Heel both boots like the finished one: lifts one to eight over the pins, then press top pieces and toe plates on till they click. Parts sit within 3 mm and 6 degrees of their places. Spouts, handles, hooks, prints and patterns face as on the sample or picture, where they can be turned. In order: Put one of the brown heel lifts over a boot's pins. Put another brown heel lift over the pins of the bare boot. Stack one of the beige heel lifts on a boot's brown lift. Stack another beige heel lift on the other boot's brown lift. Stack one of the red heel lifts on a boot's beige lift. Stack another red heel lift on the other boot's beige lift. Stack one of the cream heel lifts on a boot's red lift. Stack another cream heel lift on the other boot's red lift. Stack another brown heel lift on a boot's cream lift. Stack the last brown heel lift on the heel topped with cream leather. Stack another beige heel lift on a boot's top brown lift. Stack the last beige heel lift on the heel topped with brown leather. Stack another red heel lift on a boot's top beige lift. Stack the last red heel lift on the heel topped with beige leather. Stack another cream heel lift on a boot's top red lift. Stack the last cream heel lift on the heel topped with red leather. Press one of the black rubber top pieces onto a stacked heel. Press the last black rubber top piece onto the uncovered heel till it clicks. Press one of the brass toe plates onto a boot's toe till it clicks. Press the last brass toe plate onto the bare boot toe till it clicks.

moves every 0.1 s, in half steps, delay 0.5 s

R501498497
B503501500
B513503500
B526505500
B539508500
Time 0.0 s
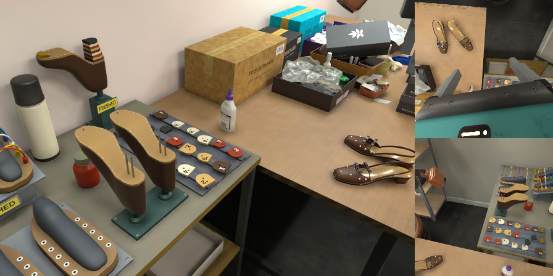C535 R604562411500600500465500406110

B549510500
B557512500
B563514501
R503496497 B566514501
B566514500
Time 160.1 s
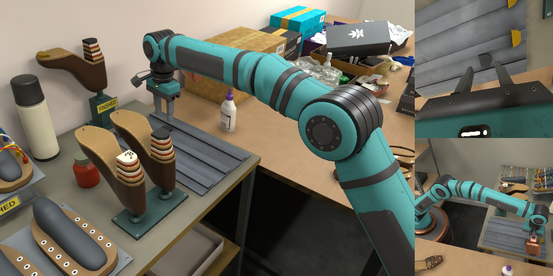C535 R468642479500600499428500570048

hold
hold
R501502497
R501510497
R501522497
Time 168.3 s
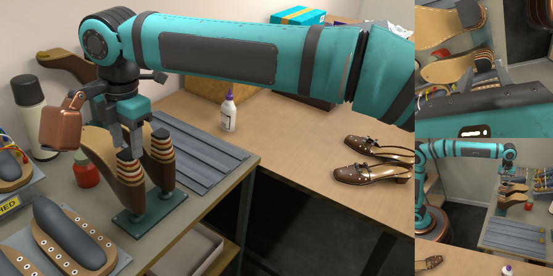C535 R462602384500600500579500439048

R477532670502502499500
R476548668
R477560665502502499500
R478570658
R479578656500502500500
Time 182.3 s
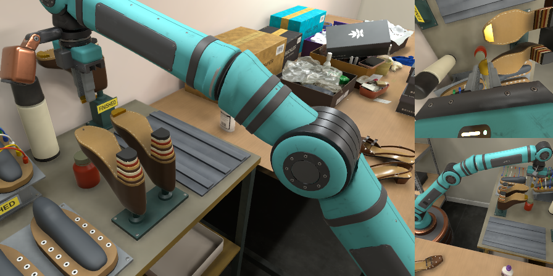C535 R432593416500600500579500439019

hold
hold
hold
hold
R502498499
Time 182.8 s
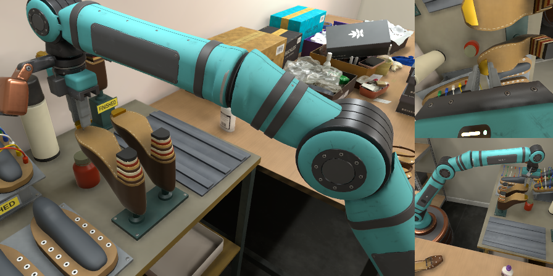C535 R431603406500600500579500439019

R503498501
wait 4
R501502497500496500500
R501508497500494500500
R501514497
R501516497
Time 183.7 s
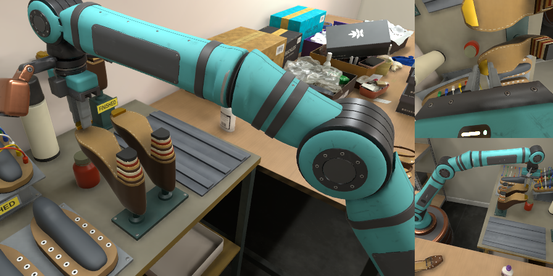C535 R432603407500600500579500439019

R502516499
R502514499
R502514499
R502520499
R502526499
R504528498
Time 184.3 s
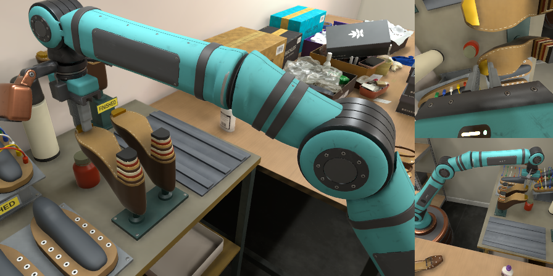C535 R431606407500600500581500441019

R504532498
R504536498
hold
R504538498
hold
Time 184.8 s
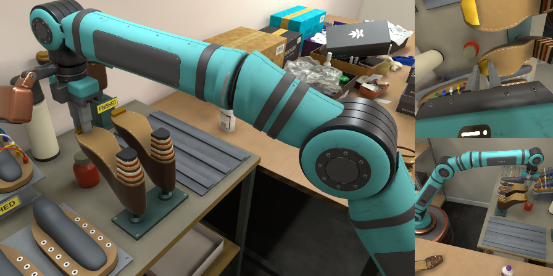C535 R431606407499600500581501441019

hold
R504518498
R504500498
R504496498
R504496498499498498513
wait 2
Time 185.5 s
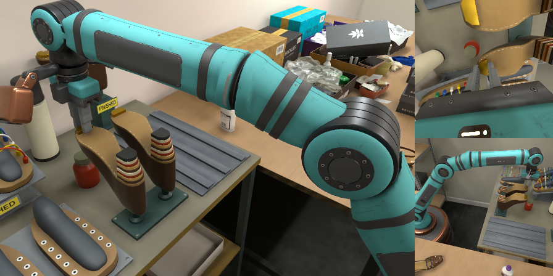C535 R431606407499600501581502441019

hold
R504492498
R504484498
R503470497500500500540
R508444494500500500540
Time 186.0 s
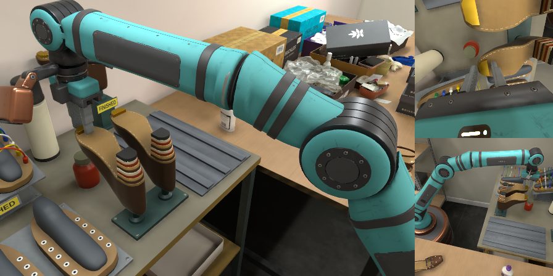C535 R431606407500600500581500441032

R517418490500500500540
R538402481500500500540
R557398470500500500532
R578410459
R594426452
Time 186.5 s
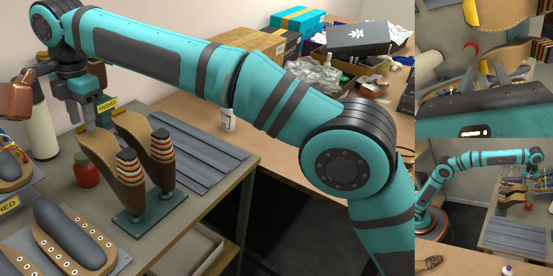C535 R432604407500600500581500442056

R602450448
R598468450
R580482458
R557492470
R534496483
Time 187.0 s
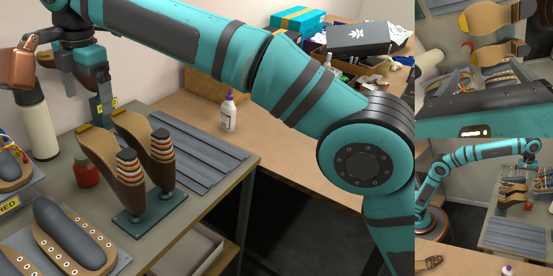C535 R441586402500600500581500442110

hold
hold
hold
hold
hold
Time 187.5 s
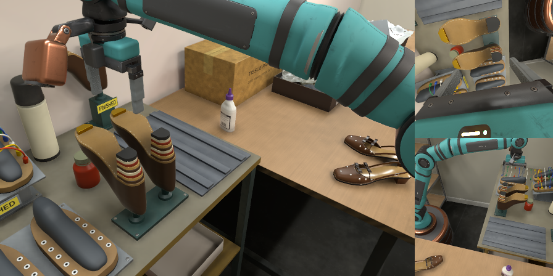C535 R457581394500600500581500442110

hold
hold
hold
hold
hold
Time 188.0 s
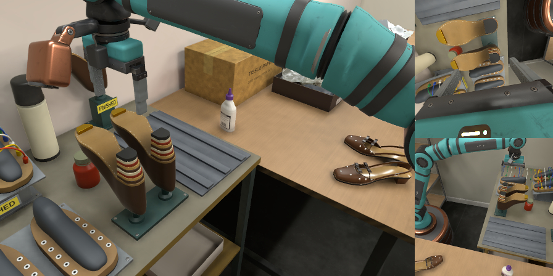C535 R458581393500600500581500442110

hold
hold
hold
hold
hold
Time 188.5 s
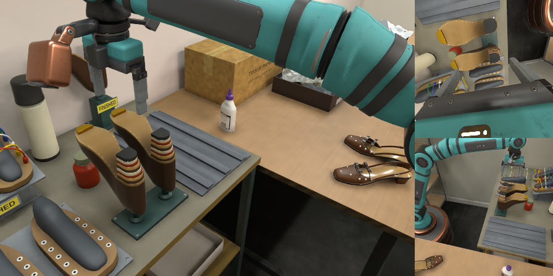C535 R458581393500600500581500442110

done
